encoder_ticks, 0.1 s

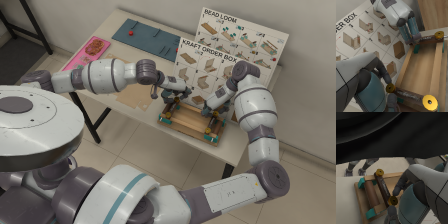R joints 69 37 -57 78 97 -98 -99, 668 -197 886, 1 1 -100, -70 71 0, 15, tips 24 34 134, 26 83 135, 9 55 93. L joints 65 35 -66 106 46 -61 20, 661 -7 884, -1 0 -100, -72 69 0, 14, tips 24 -34 133, 26 -83 135, 9 -54 93. Torso joints 525. Base. Camera -41 -398 2068, 45 28 -85, 47 -88 -5
2836,2469,1404,2937,3148,929,917,15,24,34,134,26,83,135,9,55,93,2787,2450,1300,3252,2573,1351,2280,14,24,-34,133,26,-83,135,9,-54,93,525,0,0,2048

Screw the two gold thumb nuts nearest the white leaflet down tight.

2840,2465,1398,2936,3141,920,911,15,24,34,134,26,82,135,9,55,93,2787,2450,1300,3252,2574,1352,2279,14,24,-34,133,26,-83,135,9,-54,93,525,0,0,2048
